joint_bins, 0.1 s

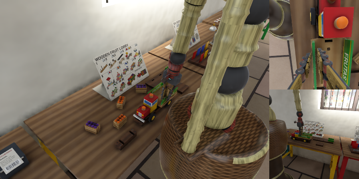R joints 19 3 61 106 23 7 32, 381 -107 125, 8 2 -100, 96 29 8, 17. Torso joints 387. Base. Camera -237 570 871, 64 -46 -62, -55 -83 4

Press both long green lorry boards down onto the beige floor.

128 127 118 136 122 130 134 110 128 128 128 128
